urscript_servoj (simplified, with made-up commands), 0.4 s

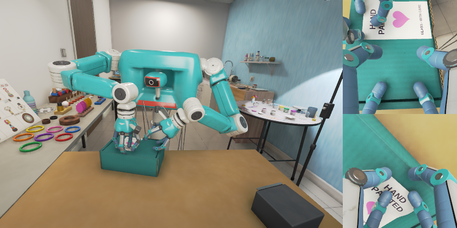R joints 77 27 -78 95 -103 84 -9, 420 -43 97, 3 0 -100, 4 -100 0, 33, tips 0 -23 123, 22 0 123, 0 24 123, -23 0 124. L joints 27 28 -33 117 -112 79 -79, 359 44 110, -1 -71 -71, -73 -48 49, 57, tips 0 36 123, 37 0 123, 0 -35 123, -36 0 123. Torso joints 435. Base. Camera 919 182 425, -94 -11 -32, -14 99 6
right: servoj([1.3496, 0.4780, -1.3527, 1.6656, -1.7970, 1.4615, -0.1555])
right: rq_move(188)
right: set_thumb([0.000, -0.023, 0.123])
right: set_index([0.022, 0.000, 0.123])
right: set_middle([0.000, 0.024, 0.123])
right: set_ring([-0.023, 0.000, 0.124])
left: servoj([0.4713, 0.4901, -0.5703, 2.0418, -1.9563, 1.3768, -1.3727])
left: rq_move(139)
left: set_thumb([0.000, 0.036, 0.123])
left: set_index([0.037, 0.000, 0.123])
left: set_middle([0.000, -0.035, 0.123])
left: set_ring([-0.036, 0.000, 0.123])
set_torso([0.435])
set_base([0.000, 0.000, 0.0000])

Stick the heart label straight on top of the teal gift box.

right: servoj([1.3522, 0.4717, -1.3514, 1.6451, -1.8016, 1.4568, -0.1594])
right: rq_move(219)
right: set_middle([0.000, 0.018, 0.122])
right: set_ring([-0.022, 0.000, 0.124])
left: servoj([0.4626, 0.4876, -0.5735, 2.0271, -1.9515, 1.3747, -1.3772])
left: rq_move(111)
left: set_index([0.036, 0.000, 0.123])
left: set_middle([0.000, -0.049, 0.125])
left: set_ring([-0.042, 0.000, 0.123])
set_base([0.000, 0.000, -0.0005])
